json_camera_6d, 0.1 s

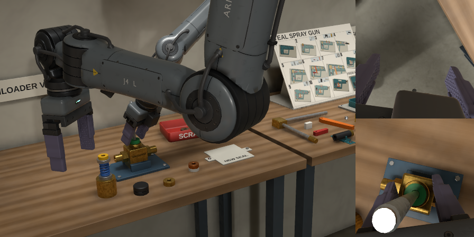R -125 50 1318, -34 73 59, 64 -29 72, 48. L -202 68 901, 5 94 33, 34 -33 88, 94. Base. Camera 1421, -5 -94 -33
{"right": {"position": [-0.125, 0.050, 1.318], "rotation": [-0.691, -0.622, 0.367, 0.637, -0.286, 0.716], "gripper": 0.048}, "left": {"position": [-0.202, 0.068, 0.901], "rotation": [-0.939, -0.065, 0.338, 0.340, -0.327, 0.882], "gripper": 0.094}, "base": [0.000, 0.000, 0.000]}

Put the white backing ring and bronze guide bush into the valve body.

{"right": {"position": [-0.120, 0.050, 1.313], "rotation": [-0.691, -0.622, 0.367, 0.637, -0.286, 0.716], "gripper": 0.048}, "left": {"position": [-0.202, 0.068, 0.902], "rotation": [-0.939, -0.065, 0.338, 0.340, -0.326, 0.882], "gripper": 0.094}, "base": [0.000, 0.000, 0.000]}
